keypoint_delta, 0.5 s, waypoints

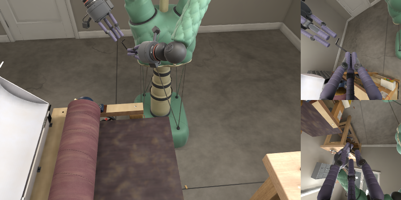R -136 504 833, 57 76 -32, -16 49 86, 26. L -83 559 798, -69 41 60, 72 35 59, 5. Camera 1674, 0 73 68, 100 0 0

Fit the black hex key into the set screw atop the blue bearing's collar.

R523532486501499500500499500 L500500500503502502497499497
